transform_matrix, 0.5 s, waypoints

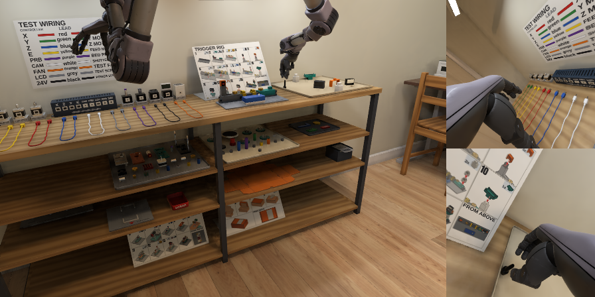R 419 -667 930, 0 0 -100, 91 -41 0, 26, tips 15 26 124, 22 68 126, 5 67 125, -11 40 66, -27 37 60. L 472 334 1141, 12 23 -97, -62 -74 -25, 96, tips 15 12 123, 26 -105 124, 5 -106 125, -16 -106 122, -40 -102 103. Base. Camera -772 635 1236, 75 -53 -39, -59 -80 -5
right matrix: 0.414 0.910 0.005 0.419 0.910 -0.414 0.003 -0.667 0.005 0.003 -1.000 0.930; gripper: 0.026; thumb: 0.015 0.026 0.124; index: 0.022 0.068 0.126; middle: 0.005 0.067 0.125; ring: -0.011 0.040 0.066; little: -0.027 0.037 0.060
left matrix: 0.774 -0.622 0.118 0.472 -0.631 -0.742 0.228 0.334 -0.054 -0.250 -0.967 1.141; gripper: 0.096; thumb: 0.015 0.012 0.123; index: 0.026 -0.105 0.124; middle: 0.005 -0.106 0.125; ring: -0.016 -0.106 0.122; little: -0.040 -0.102 0.103
base: 0.000 0.000 0.000

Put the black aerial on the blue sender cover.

right matrix: 0.392 0.920 0.004 0.419 0.920 -0.392 0.000 -0.667 0.001 0.004 -1.000 0.868; ring: -0.011 0.039 0.066
left matrix: 0.774 -0.622 0.118 0.472 -0.631 -0.742 0.227 0.334 -0.054 -0.250 -0.967 1.141
